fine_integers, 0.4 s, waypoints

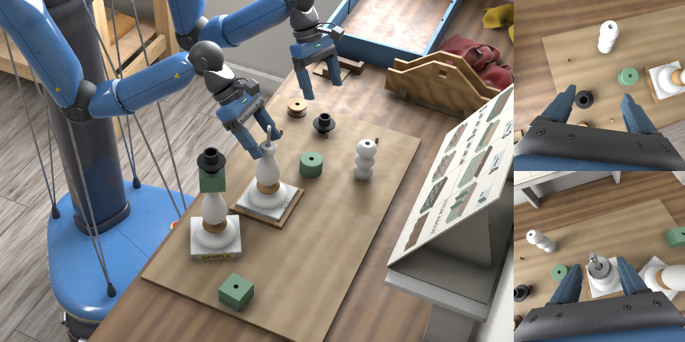R 530 83 193, 65 15 -74, 23 -97 0, 61. L 470 336 177, 46 -5 -89, -11 -99 0, 78. Base. Camera 1356 -749 1267, -51 50 -70, 70 72 1
53006,8325,19321,-28412,-3332,-10876,6065,47023,33560,17656,30228,-1694,7406,7818,0,0,0

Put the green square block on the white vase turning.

53175,8647,23438,-28732,-2780,-10362,7965,47000,33554,17677,30229,-1695,7411,7818,-6,7,-3
